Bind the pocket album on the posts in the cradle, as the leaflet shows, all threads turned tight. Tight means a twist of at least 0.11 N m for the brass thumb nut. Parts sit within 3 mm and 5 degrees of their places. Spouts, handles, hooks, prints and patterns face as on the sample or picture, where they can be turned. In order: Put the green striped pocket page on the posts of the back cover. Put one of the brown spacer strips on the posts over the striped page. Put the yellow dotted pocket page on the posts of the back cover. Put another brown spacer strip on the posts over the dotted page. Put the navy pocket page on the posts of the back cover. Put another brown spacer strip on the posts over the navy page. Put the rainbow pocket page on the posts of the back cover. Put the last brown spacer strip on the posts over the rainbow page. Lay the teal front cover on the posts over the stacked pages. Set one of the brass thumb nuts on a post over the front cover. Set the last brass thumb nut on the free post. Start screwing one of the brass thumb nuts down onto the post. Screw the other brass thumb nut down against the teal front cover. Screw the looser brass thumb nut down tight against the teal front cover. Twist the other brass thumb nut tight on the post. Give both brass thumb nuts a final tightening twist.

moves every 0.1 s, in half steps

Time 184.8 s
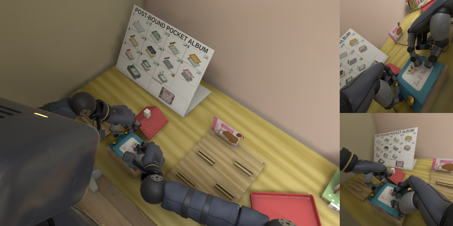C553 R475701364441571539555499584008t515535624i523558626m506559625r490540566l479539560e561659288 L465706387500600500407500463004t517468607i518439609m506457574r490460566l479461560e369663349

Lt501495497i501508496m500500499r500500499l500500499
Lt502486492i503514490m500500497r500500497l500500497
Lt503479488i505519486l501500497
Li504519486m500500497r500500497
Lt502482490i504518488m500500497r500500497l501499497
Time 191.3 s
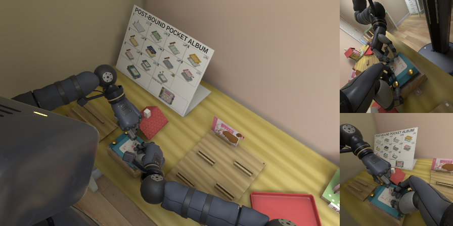C553 R475701364441571539555499584008t515535624i523558626m506558625r490540566l479539560e561659288 L465706387499600500435499576012t517473607i518434608m506456568r490460560l479461554e384655366

L499502503500406500500m500500505r500499504l500500503
L498502501500406500500r500500504l500500502
L500500500502404499500
L500500500502404499500
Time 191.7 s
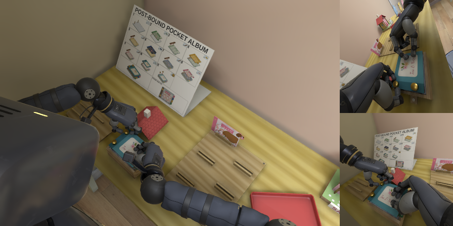C553 R475701364441571539555499584008t515535624i523558626m507559625r490540566l479539560e560659288 L465706387499600500400499506011t518472606i517434608m506456574r490459565l478461559e371656357

L500500500499410498500
L500500500499440498500
hold
Rm499501501
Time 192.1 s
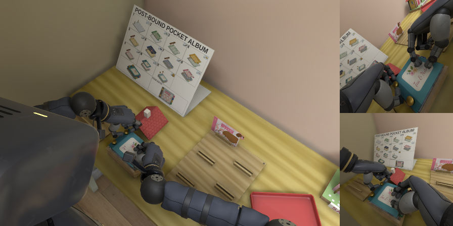C553 R475701364441571539555499584008t515535624i523558626m507559625r490540566l479539560e560659288 L465706387500600500407500462012t518472606i517434608m506456574r490460566l478461559e368660351

Lt500497500i501504500
L501502502t500495500i501505500
Li501506500
L500502500i500506500
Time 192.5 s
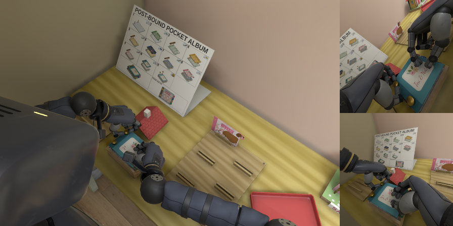C553 R475700364441571539555499584008t515535624i523558626m506558625r490540566l479539560e560659288 L465706387500600500407500463006t518468606i518438608m506456574r490460566l478461559e368660351

Lt500502500i500503500
Lt500495497i501507496m500500499r500500499
Lt502486492i503514490m500500497r500500497l501500498
Rm500502501 Lt503479488i505519486
Lm500500497r500500497l501499497
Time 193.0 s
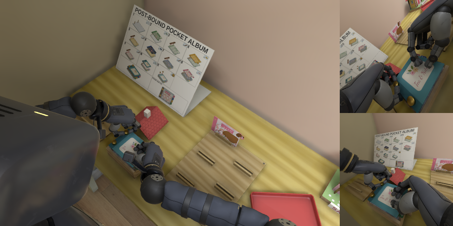C553 R475700364441571539555499584008t515535624i523558626m506558625r490540566l479539560e560659288 L465706387500600500407500463003t518467605i520441607m506456571r490460563l479461558e368660351

Lt503479488i503521486m500500497r500500497
L500500500500502500500m500500497l500500498
L500502500500522500500m500500497r500500497l500500498
L503504501500548500500t502479487m500500497l500500498
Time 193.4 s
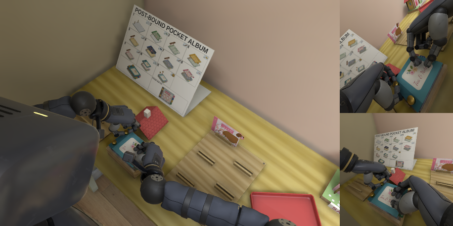C553 R475701364441571539555499584008t515535624i523558626m506558625r490540566l479539560e560659288 L465706387500600500405500469003t518467606i518440608m506456568r490460560l479460555e367659352

L503504501499574503500e517480536
L502504499498590501500m500500497r500499497l500499498
L503504501500598500500
L502504499500602500500
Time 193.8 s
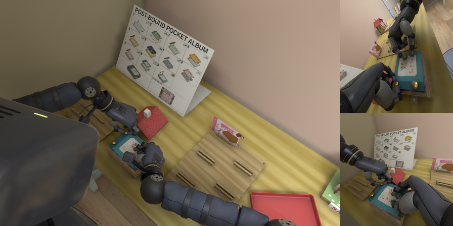C553 R475701364441571539555499584008t515535624i523558626m506559625r490540566l479539560e560659288 L465706387499600500402499521003t518466606i518440608m507456565r490459558l478459553e374655361

L502504499500606500500i505522485m500499498r499499499l500499498
Rm500501502 L502504499498606501500
L502504499498604501500
L502504499501602502500t502482490i504519487r500499499
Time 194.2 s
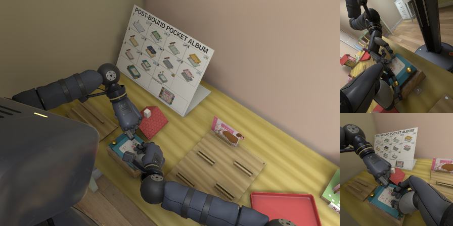C553 R475700364441571539555499584008t515535624i523558626m506558625r490540566l479539560e561659288 L465706387500600500453500588003t518467606i518441608m507455563r490458556l478458551e391653370

L502502499501570502500t501492496i502509496
L502502499501528502500t500501500i500499500r500501500
Lt499502500i499498500r500501501l500500501
Rm499503501 L500500500500498500500t500503500i499496500
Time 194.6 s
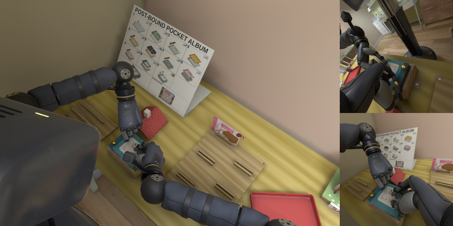C553 R475700364441571539555499584008t515535624i523558626m507558626r490540566l479539560e561659288 L465706386500600501482499598005t519468606i518440608m507455563r490459556l478458551e399652372

L501500502500468500500t499504500i499496500
L501500502500430500500t499505500i499495500m500501505r500500503l500500501
L499500503500410500500t499503500m500502507r500501504l501502505
L496500501500406500500t499500500m500501509l501501503
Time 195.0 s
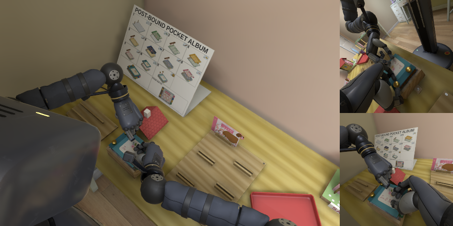C553 R475700364441571539555499584008t515535624i523558626m506558625r490540566l479539560e561659288 L466706387499600500451499587012t518473606i517435608m507456565r490459558l478458552e389654368

L498500501500406500500t500499500m500500506r500501506l501503504
L499502503500404500500m500499504l501502503
L499502503500404500500m500500502r500500504l500501504
Rm500502501 L498500501500406500500m500500502
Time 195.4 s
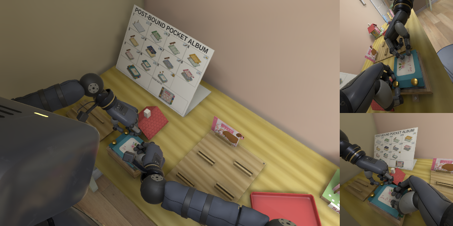C553 R475700364441571539555499584008t515535624i523558626m506558625r490540566l479539560e561659288 L465706387499600500403499525012t517472606i517434608m507456573r490460565l479462558e373656360

L500500500500406500500i500501500r500500501l500500501
L500502500499408498500l501500501
L500500500501436497500
L500500500502474499500
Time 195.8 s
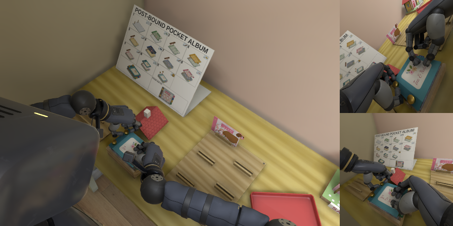C553 R475701364441571539555499584008t515535624i523558626m506559625r490540566l479539560e561659288 L465706387500600500406500465011t517472606i517435608m507457574r490460566l479461559e367659352

L501500502500494500500
hold
L501502502t500498500i500503500
Lt500495500i501505500
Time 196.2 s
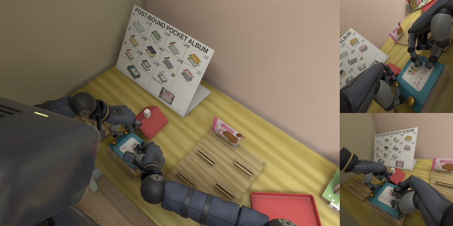C553 R475701364441571539555499584008t515535624i523558626m506558625r490540566l479539560e561659288 L465706387500600500407500462011t517472606i517435608m507457574r490460566l479461560e367659352

L500502500i501505500
Li501505500
L500502500t500502500
Lt501496497i501506496m500500499r500500499l500500499
